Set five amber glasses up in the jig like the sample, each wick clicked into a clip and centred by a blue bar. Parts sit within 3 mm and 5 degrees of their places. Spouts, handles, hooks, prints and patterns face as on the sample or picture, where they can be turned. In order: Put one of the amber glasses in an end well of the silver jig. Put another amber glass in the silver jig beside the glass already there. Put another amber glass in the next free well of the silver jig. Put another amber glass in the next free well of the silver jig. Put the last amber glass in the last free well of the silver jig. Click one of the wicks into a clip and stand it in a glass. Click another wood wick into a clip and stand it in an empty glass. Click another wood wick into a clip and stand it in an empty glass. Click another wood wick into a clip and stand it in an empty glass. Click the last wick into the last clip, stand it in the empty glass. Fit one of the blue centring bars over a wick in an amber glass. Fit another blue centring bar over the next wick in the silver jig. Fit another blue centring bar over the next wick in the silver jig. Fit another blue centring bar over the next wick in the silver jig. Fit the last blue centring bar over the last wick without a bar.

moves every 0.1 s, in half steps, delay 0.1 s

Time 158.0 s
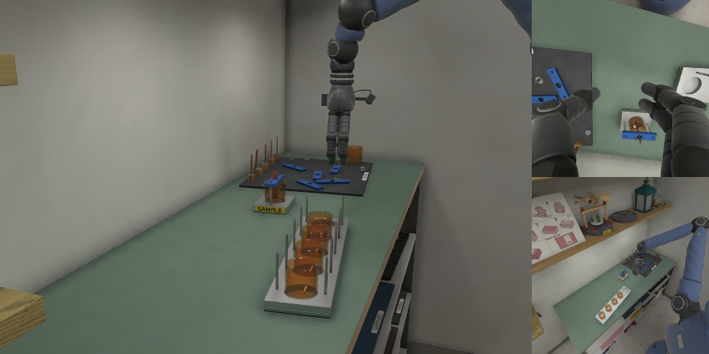C515 R547567582500600499478499402066t500455676i515544678m485543677e644433606

R529498604
R529496604
R529496606
R529496606
R529498604
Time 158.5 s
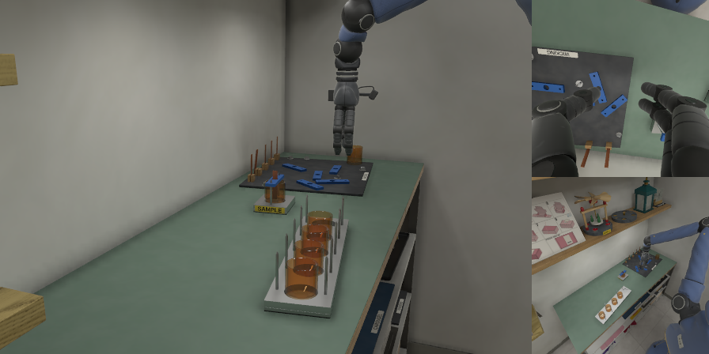C515 R555567610500600499478499402066t500455676i515544678m485543677e655432606

R529496606
R529496606
R527498603
R527498605
R529498606
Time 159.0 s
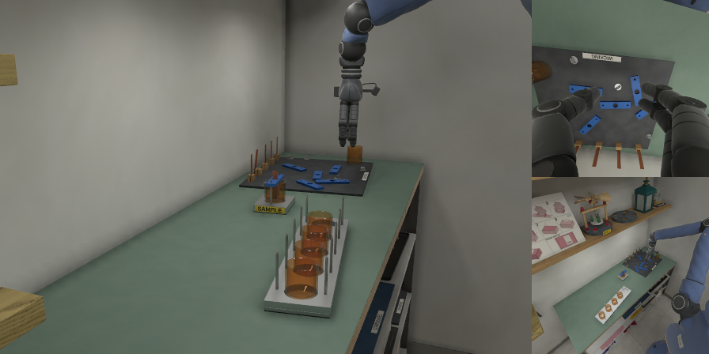C515 R562567640500600500478500402066t500455676i515544678m485543677e659432605

R529498604
R527496603
R527496605502502500500
R527498603
R527498602
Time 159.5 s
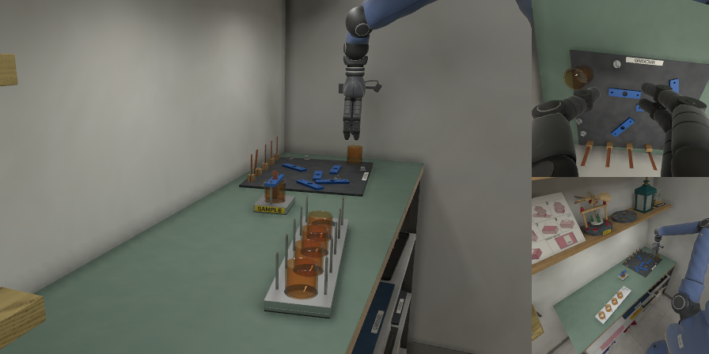C515 R570566669500600499478500403066t500455676i515544678m485543677e657434607

R526502595502500500500
R520512577
R513530552
R507536525
R503528508
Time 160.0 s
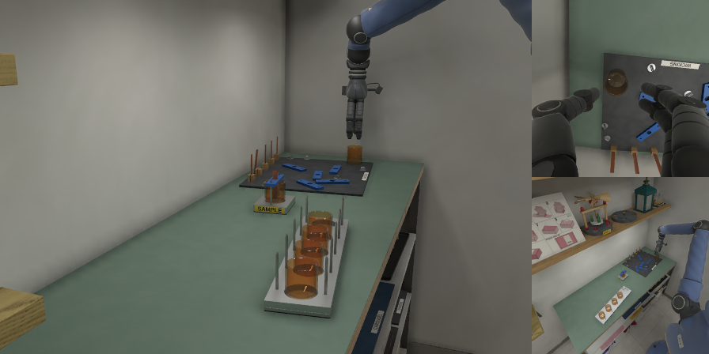C515 R576571690500600499478500403066t500455676i515544678m485543677e650440611

R500514498
hold
hold
hold
R500498498
hold
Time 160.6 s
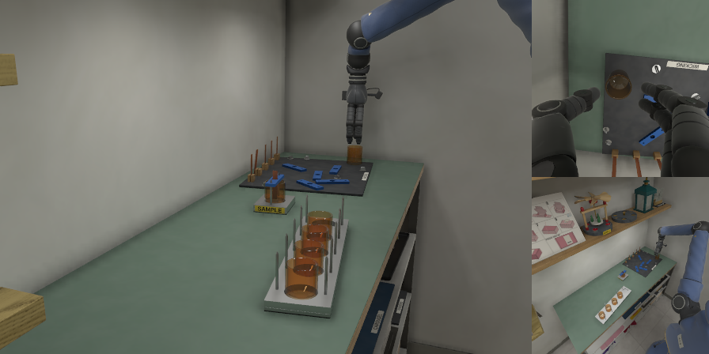C515 R576574690500600500478500403066t500455676i515544678m485543677e650442613

hold
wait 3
R498496496
R496496496
hold
hold
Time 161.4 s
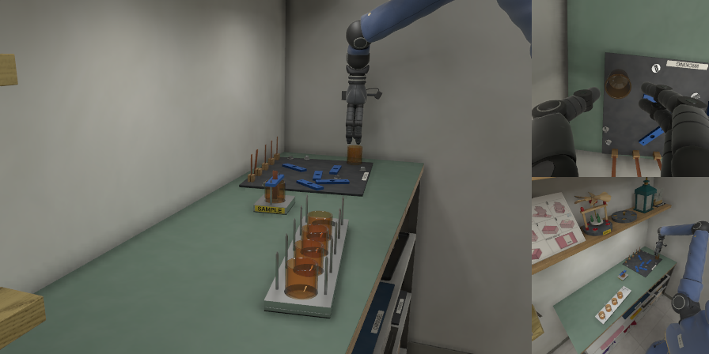C515 R575574690500600500478500403066t500455676i515544678m485543677e650442613

hold
hold
hold
R500498498
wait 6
R504506500
R506518503t500503500i500497500m500497500
R504532502i500498500m500498500
R504538502i500497500m500498500
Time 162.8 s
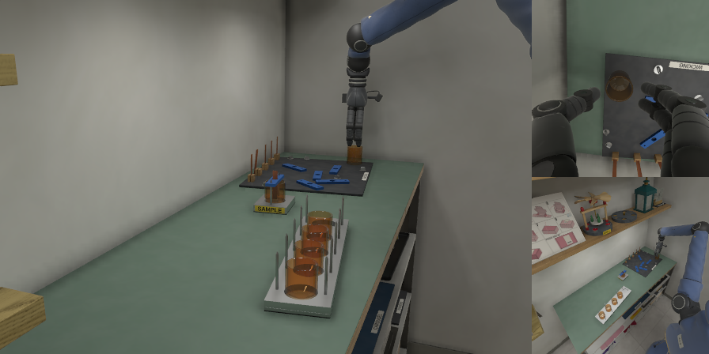C515 R576577691500600500478500403064t500456676i515543678m485542677e650444614

R502534500t500504500i500497500m500498500
R500522498t500501500i500499500
Rt500503500i500498500m500498500
Rt500499500i500500501m500500501
R500496498i500500501
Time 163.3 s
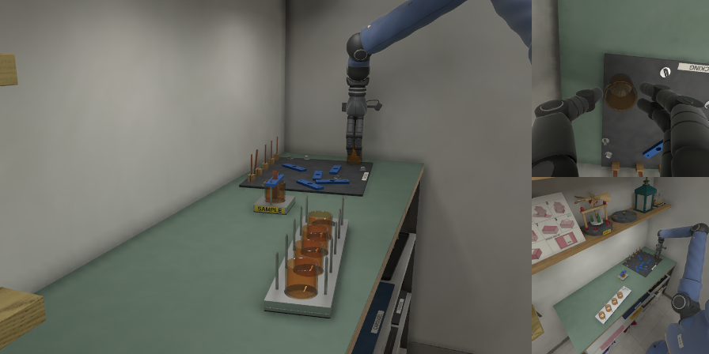C515 R576584691500600500477500403058t500460676i515540678m485540678e650448616

Rt500508500i500492500m500492500
Rt500512501i500488500m500488500
Rt500501500i500498499m500499499
Rt500501499i500498499m500499499
Rt500506497i500495498m500496498
Rt500511497i500491498m500492498
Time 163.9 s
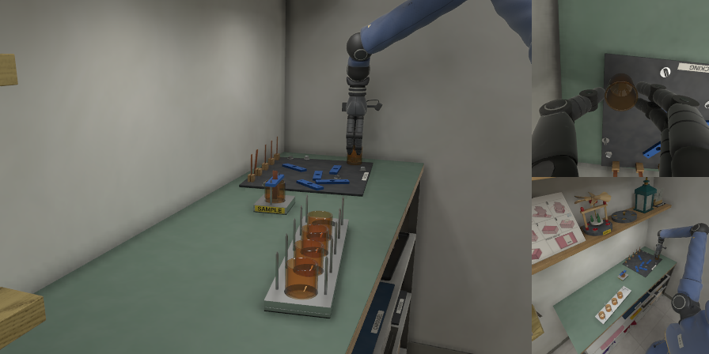C515 R576584691500600500478500403049t500464677i515535678m485535678e650448616

hold
Rt500510498i500490498m500491499
Rt500510498
hold
hold
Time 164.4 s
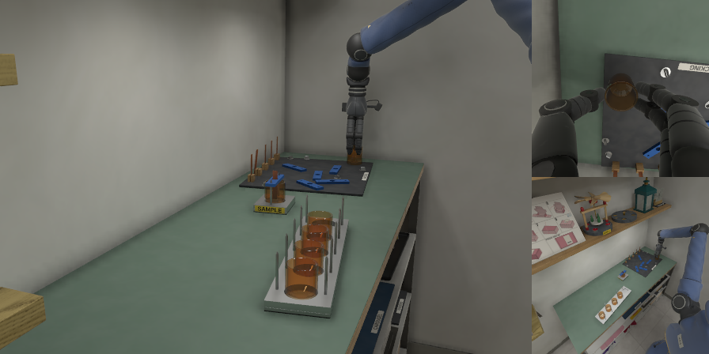C515 R576584691500600500478500403045t500466676i515533678m485533677e650448616

R500486498
R499474494
R494460477
R489456453
R482458426
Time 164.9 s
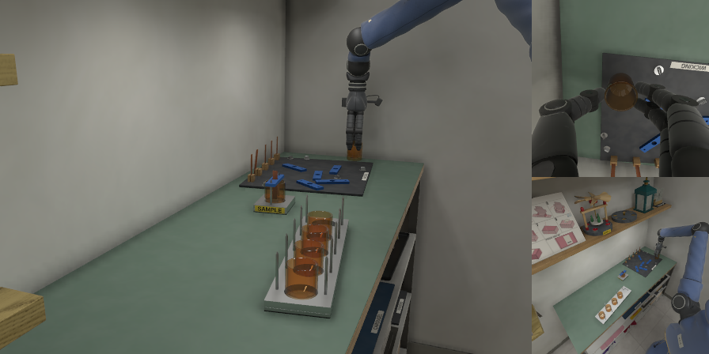C515 R575579688500600501478501403045t500465676i515533678m485533678e651445615

R476464407
R473470397
R473472395
R473472397
R471470396
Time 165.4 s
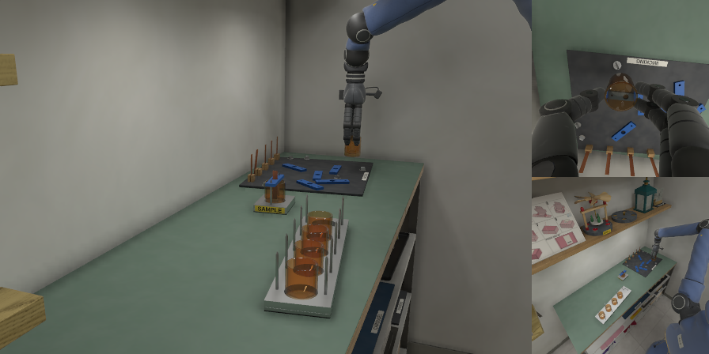C515 R569571663500600501477501403045t500465676i515533678m485533678e657436609

R473470395
R473470395
R471470394
R473472397
R473474395
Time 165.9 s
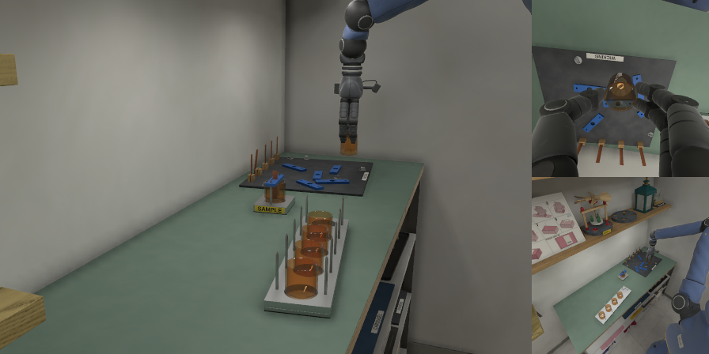C515 R561564635500600501477501403045t500465676i515533678m485533678e660430604

R473476395e491514511
R473480395e493540531
R471482394e489562547
R471484394e476552538
R471486394e462528518
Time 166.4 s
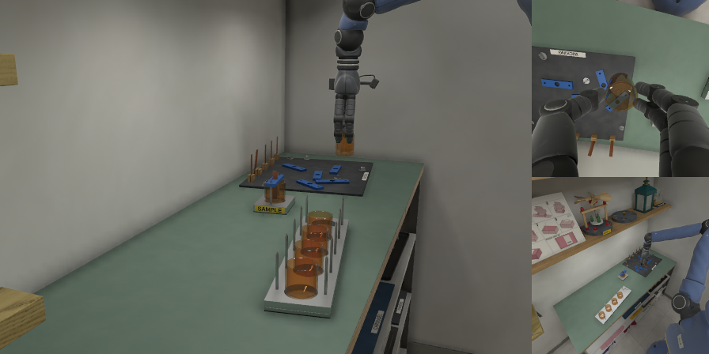C515 R554559607500600501477501403045t500465676i515533678m485533678e660435608

R471488392e451514509
R473490393e444504500
R473494397e441492492
R474496401e441496492
R474498401500498500500
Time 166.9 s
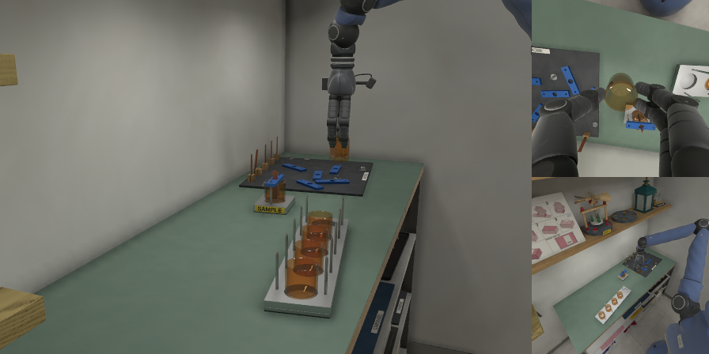C515 R546557579500600501477501403045t500465676i515533678m485533678e649437609

R473498397
R473498393498500500500
R473496393
R473496393
R473498395
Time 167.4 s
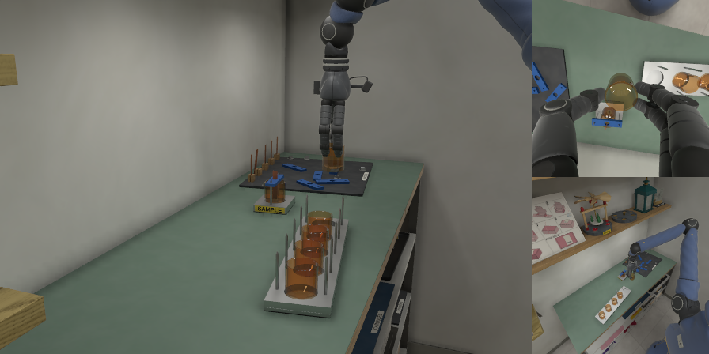C515 R538557551500600501478501403045t500465676i515533678m485533678e629438607

R475506397
R476518405e414516479
R482544428e423526486
R490568459
R498574482
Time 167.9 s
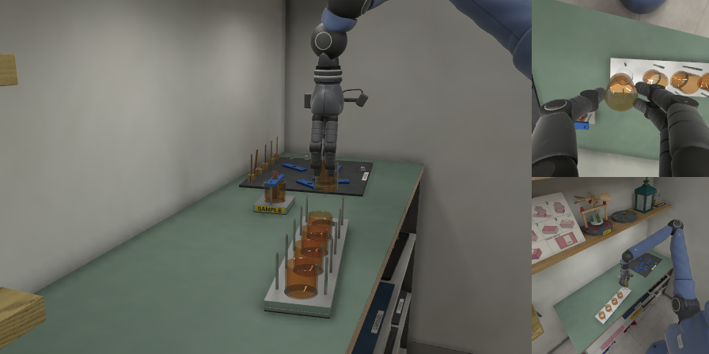C515 R532564527501600501477501403045t500465676i515533678m485533678e606441601

R503564494
R504542498
R502524498
R502510498
hold
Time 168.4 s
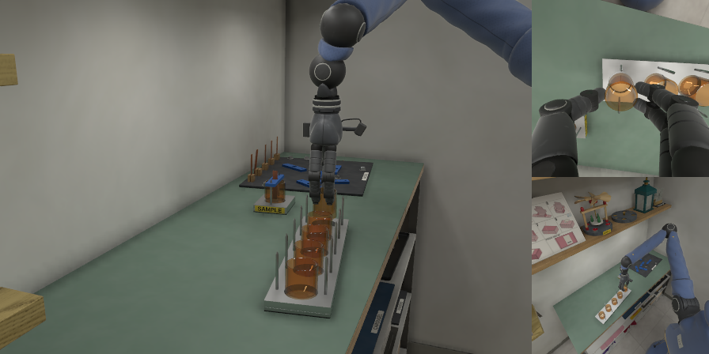C515 R531578526501600500477500403045t500465676i515533678m485533678e597451603

hold
R502496500
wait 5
R504496500
R506496501
hold
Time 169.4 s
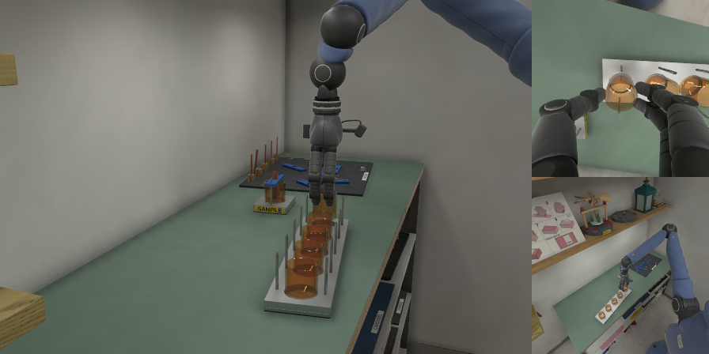C515 R532578526501600500477500403045t500465676i515533678m485533678e597451603

hold
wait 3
R500504498
R498512500
R498518500
R500520498
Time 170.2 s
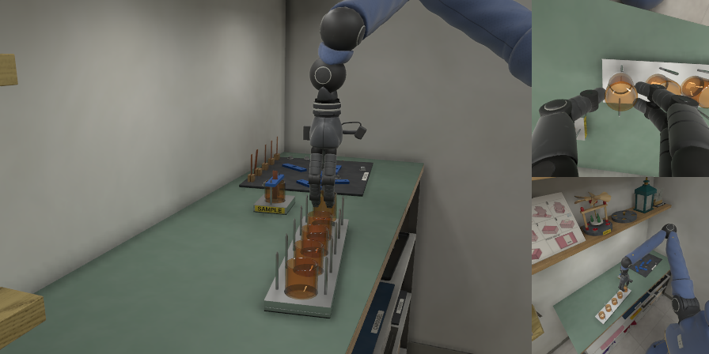C515 R532580526501600500477500403045t500465676i515533678m485533678e597452604

R502518498
R504512498
hold
R502498498
hold
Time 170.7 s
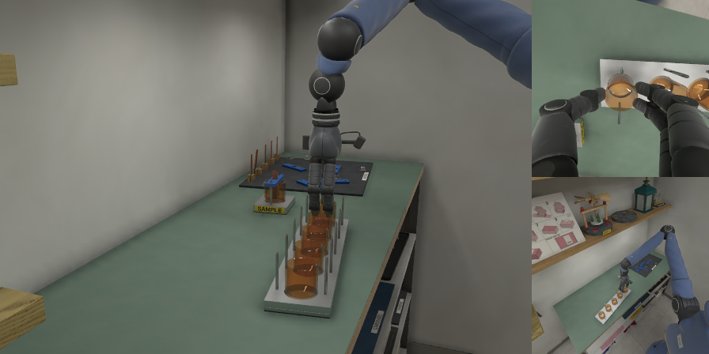C515 R531585526501600500477500403045t500465676i515533678m485533678e594455604

hold
hold
R502496500
Ri500492499m500491498
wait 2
Rt500505499i500496499m500496499
Rt500501500i500500499m500500501
Rt500499500i500502500m500502500
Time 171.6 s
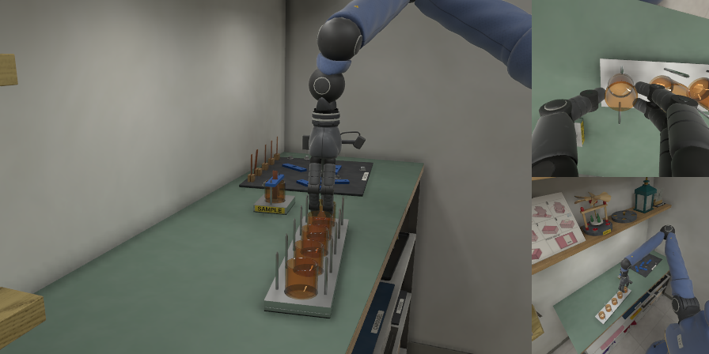C515 R531585526501600500477500403046t500465676i515533678m485533678e594455604

Rt500497500i500503500m500503500
R502498498t500496500i500504500m500504500
Ri500503500m500503500
Ri500503500
Rm500501500
hold
Ri500502500
hold
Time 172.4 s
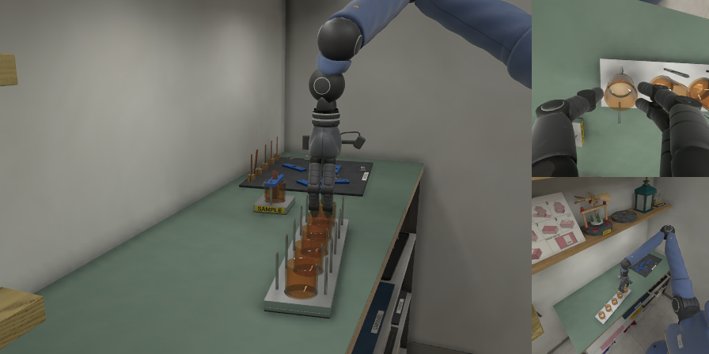C515 R531585526500600500477500403055t500460676i515538678m485538678e594455604

Ri500502500
hold
R502490498
R502480498
R502460498m500501500
R502436500i500499500e527462493
R498426516500496502500t500508500i500492500m500491500
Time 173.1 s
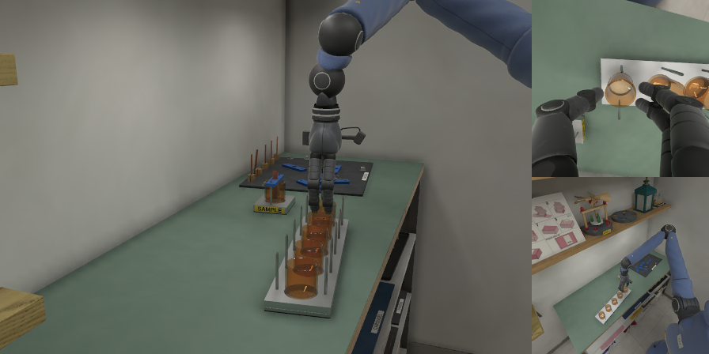C515 R531581526500600500477500403056t500460676i515540678m485538678e596453604

R487434545500490504500t500512500i500488500m500488500
R478456574498484504500t500512500i500488500m500488500
R470478595497480506500t500512500i500488500m500488500
R465494605497478506500t500511500i500488500m500489500
R465498605497478506500t500502499i500498499m500498499e547496515
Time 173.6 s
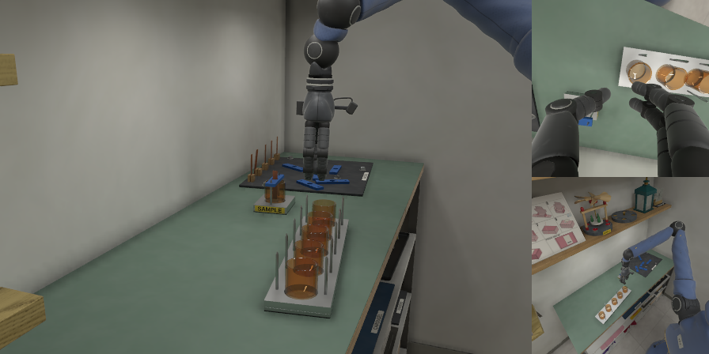C515 R526567541497600498488498401029t500474676i515526678m485525678e611446607

R464498607497476508500t500506498i500495498m500495498
R467496605499476508500t500501500i500499500m500499500
R467496605497478508500t500505499i500495499m500495499
R466496607497478508500t500507498i500494499m500493499
R464496609497476508500t500509497i500492498m500492498
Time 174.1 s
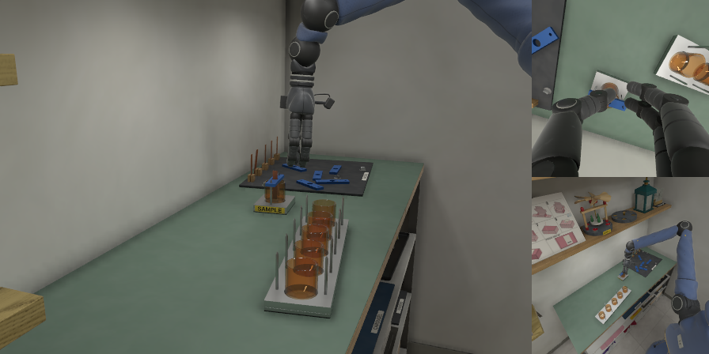C515 R517567566493600494508494400015t500481676i515519677m485518677e622445610

R465498605497476506500t500497501i500502501m500502501
R465498605495478506500t500499501i500500501m500501500
R465496605495478508500t500494503i500503502m500505502
R467496605495478508500
R464496607495478506500m500502501e461508492
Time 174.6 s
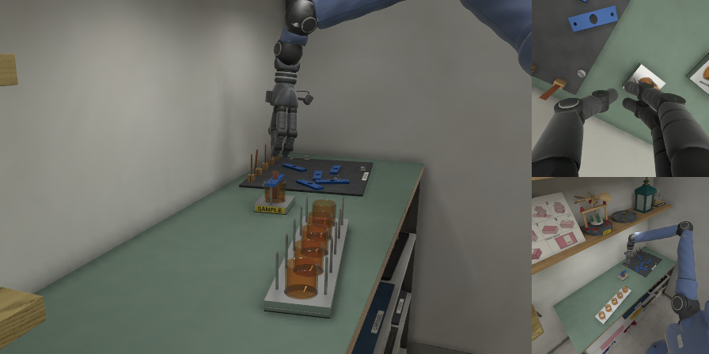C515 R506567599490598486532490406008t500484675i515516677m485515677e623446611

R463498603495478506500
R458502594497478506500
R453508577498482504500
R452514551
R461512526
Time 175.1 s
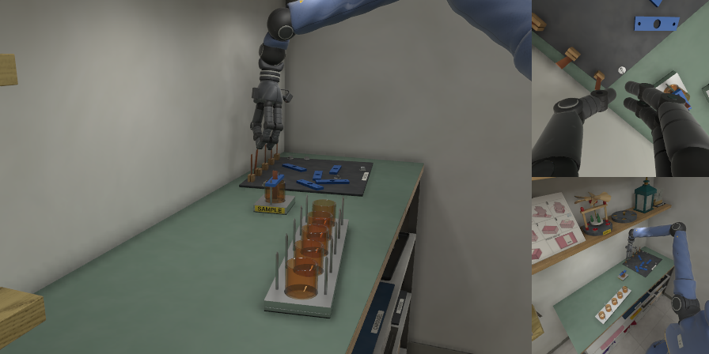C515 R496568623489597479549487414012t500482677i515517678m485517678e610449608

R473508511
R488502503
hold
R502498498
hold
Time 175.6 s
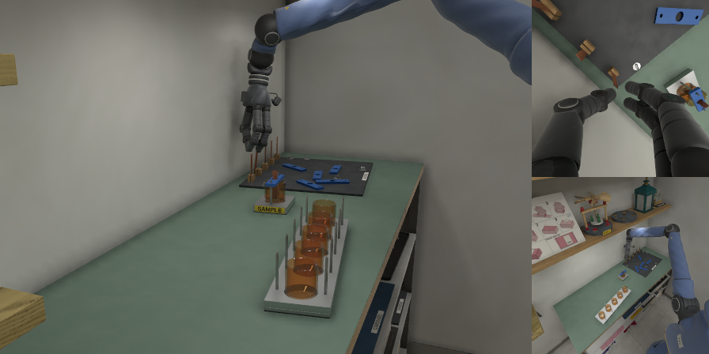C515 R488571629490597479551487415012t500482677i515517678m485517678e603453607

hold
hold
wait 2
R498504500
R494512501500502502500
R494522503
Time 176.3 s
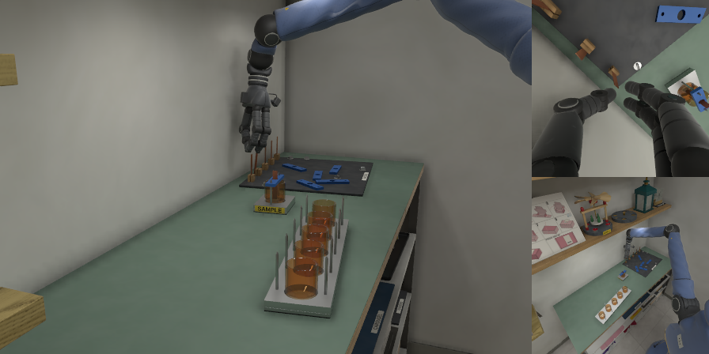C515 R488572629489597479551487415012t500482677i515517678m485517678e602453607

R498524504
R500520500
R502514498
hold
R502498498
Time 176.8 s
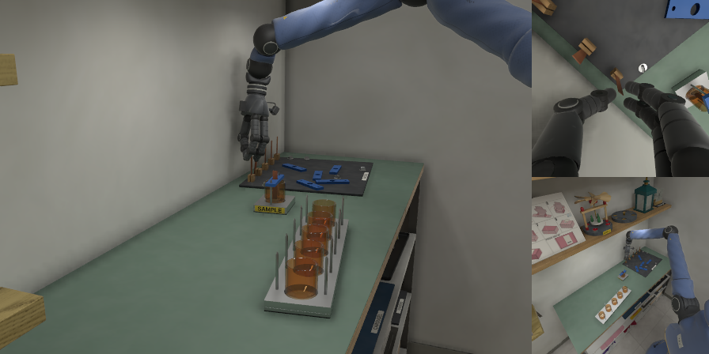C515 R487579630489597479550487414012t500482677i515517678m485517678e601457609

hold
Rt500505500i500495500m500495500
hold
Rt500505500i500495500m500495500
Rt500505500i500495500m500495500
Rt500505500i500495500m500495500
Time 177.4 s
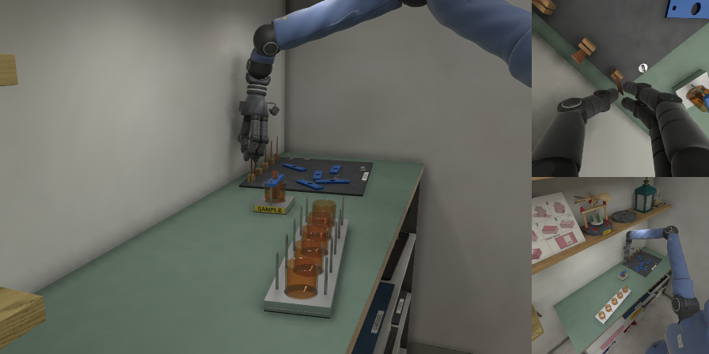C515 R486578630489597479550488414003t500486677i515512678m485512678e601457609

Rt500501500i500499500m500499500
Rt500503499i500497499m500497499
Rt500503499
hold
hold
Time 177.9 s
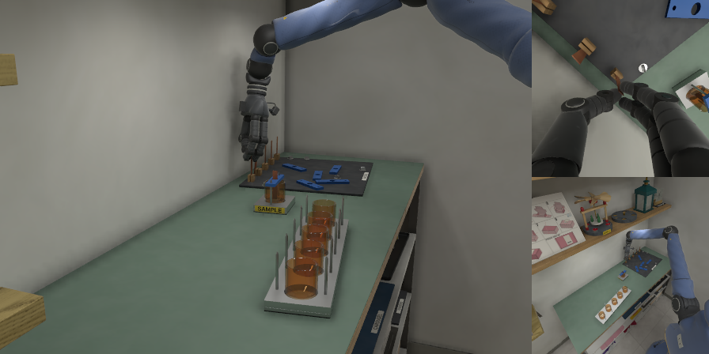C515 R486578630488597479550488414000t500491676i515508678m485508678e601457609

R502486498i500498499
R504474498
R504458498
R508450497
R525460491
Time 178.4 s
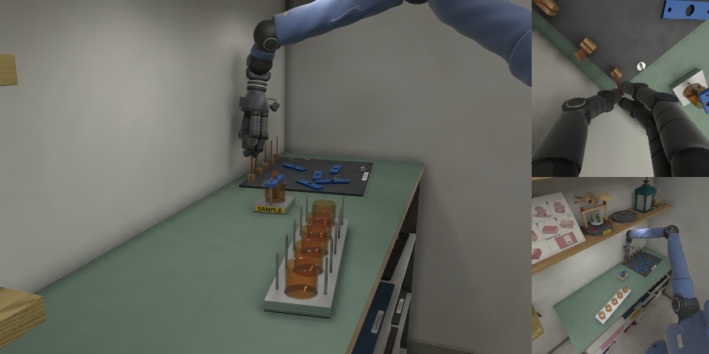C515 R487574630488597479550488414000t500492676i515508678m485507677e602455608

R542476484500504498500
R538492482497514494500
R522500480495526487500
R513506475494532485500
R511506475494534485500
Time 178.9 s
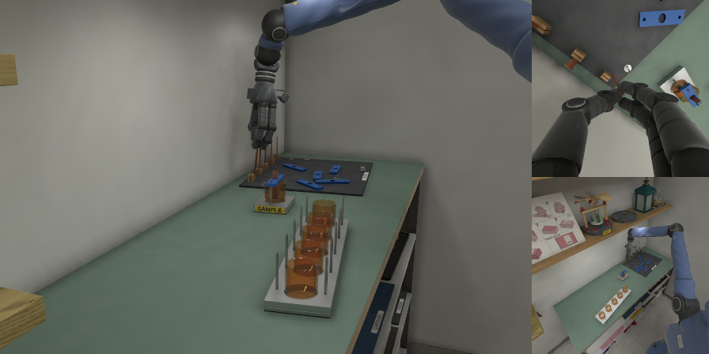C515 R493569626490597479541484410000t500492676i515508678m485507677e608451608

R513502475491534487500
R515504475491532487500
R512504479491524489500
R508502485495516493500
R505498492498508496500
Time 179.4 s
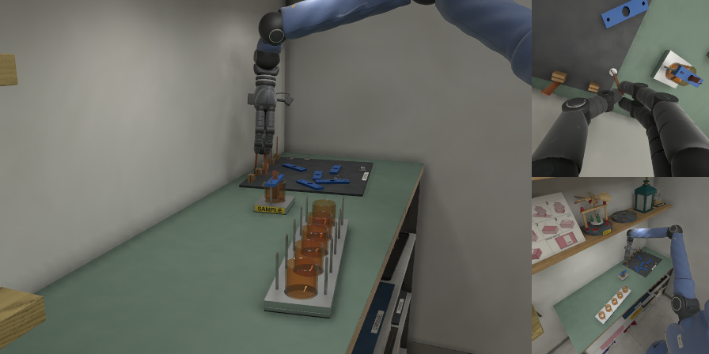C515 R496571620495596474511474404000t500492676i515508678m485507677e608456611

hold
R502496498498500500500
hold
hold
hold
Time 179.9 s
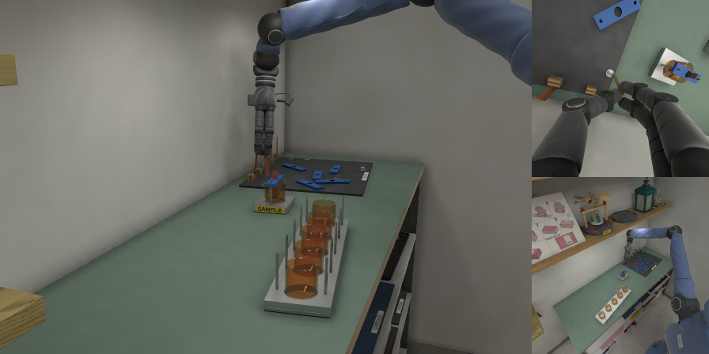C515 R496571619496596472507473404000t500492676i515508678m485507677e608457612

hold
R504500500500502500500t500506497i500495498m500495498
R504506500500504502500t500512494i500490496m500490496
R504510500500504502500t500518491i500485494m500486494
R504510500500504502500
R502508500500504500500i500486494
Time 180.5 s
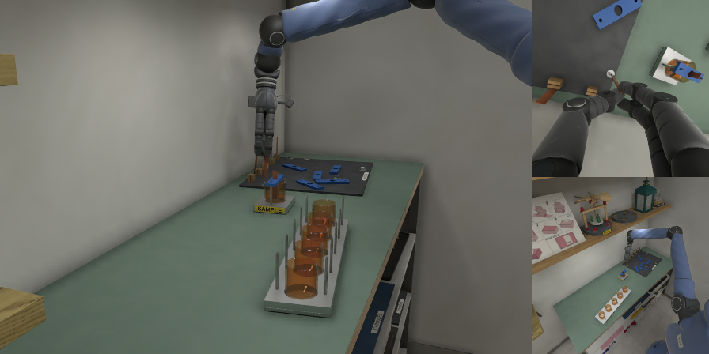C515 R496573619494596472505473404000t500494675i515506677m485504677e609459613

R502506500498504500500
R502502500
hold
R504496498
Ri500486493
